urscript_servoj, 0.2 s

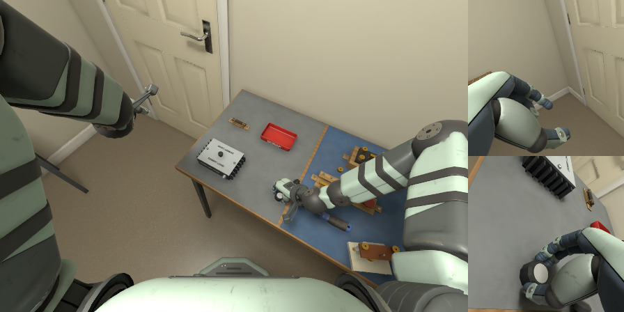R joints 94 33 19 115 -15 38 -72, 402 -168 18, 1 0 -100, 88 48 0, 27, tips 13 19 104, 20 58 105, 5 59 105, -8 34 51. L joints 151 -7 -1 127 20 26 70, 540 262 329, 53 -19 -83, -56 -81 -18, 18, tips 13 -18 105, 13 -61 106, 6 -37 62, -9 -34 55. Torso joints 829. Base. Head 0 58. Camera 123 -1 746, 53 0 -85, 0 -100 0
servoj([1.6452, 0.5836, 0.3271, 2.0119, -0.2670, 0.6712, -1.2530]) # right
rq_move(169) # right
set_thumb([0.013, 0.019, 0.104]) # right
set_index([0.020, 0.058, 0.105]) # right
set_middle([0.005, 0.059, 0.105]) # right
set_ring([-0.008, 0.034, 0.051]) # right
servoj([2.6386, -0.1150, -0.0109, 2.2238, 0.3539, 0.4619, 1.2161]) # left
rq_move(198) # left
set_thumb([0.013, -0.018, 0.105]) # left
set_index([0.013, -0.061, 0.106]) # left
set_middle([0.006, -0.037, 0.062]) # left
set_ring([-0.009, -0.034, 0.055]) # left
set_torso([0.829])
set_base([0.000, 0.000, 0.0000])
set_head([0.0006, 1.0134])

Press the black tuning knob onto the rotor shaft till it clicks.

rq_move(215) # right
set_thumb([0.014, 0.033, 0.101]) # right
set_index([0.019, 0.051, 0.104]) # right
set_middle([0.005, 0.052, 0.103]) # right
set_ring([-0.008, 0.034, 0.049]) # right
set_index([0.012, -0.061, 0.105]) # left
set_head([-0.0015, 1.0109])
